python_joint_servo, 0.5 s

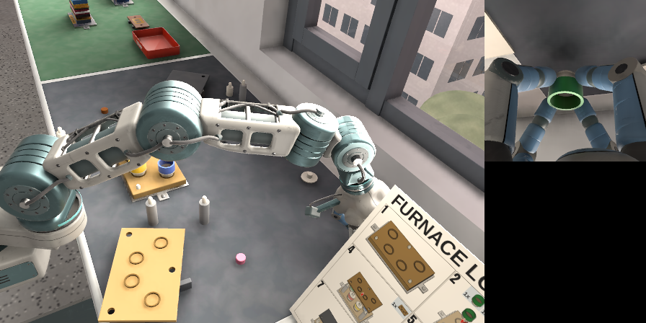R joints 32 -5 53 51 -5 52 -52, 764 -357 49, 38 -14 -91, 82 51 27, 35, tips 0 -27 157, 29 0 157, 0 27 157, -27 0 156. Torso joints 585. Base. Camera 245 -673 667, 40 65 -64, 88 -48 6
arm.servo_j([0.565, -0.088, 0.926, 0.893, -0.086, 0.902, -0.915])
arm.gripper.move(0.035)
arm.move_thumb(0.000, -0.027, 0.157)
arm.move_index(0.029, 0.000, 0.157)
arm.move_middle(0.000, 0.027, 0.157)
arm.move_ring(-0.027, 0.000, 0.156)
torso.move(0.585)
base.move(0.000, 0.000, 0.000)

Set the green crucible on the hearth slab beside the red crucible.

arm.servo_j([0.567, -0.128, 0.723, 1.127, -0.076, 0.874, -0.926])
arm.gripper.move(0.020)
arm.move_thumb(0.000, -0.017, 0.152)
arm.move_index(0.013, 0.000, 0.150)
arm.move_middle(0.000, 0.011, 0.150)
arm.move_ring(-0.013, 0.000, 0.150)
